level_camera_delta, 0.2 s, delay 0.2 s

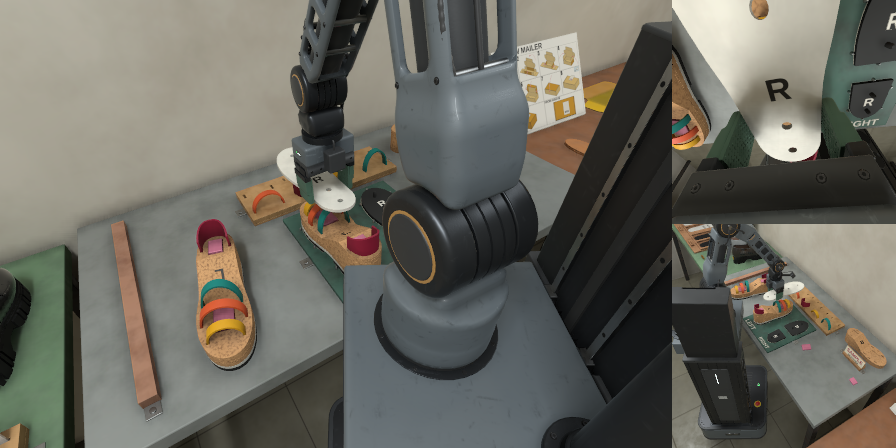R -38 394 561, 0 100 -1, 85 1 53, 72. Base. Camera 555, -3 66 75, 100 5 0

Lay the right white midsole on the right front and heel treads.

R595515511500500499488 B500500500
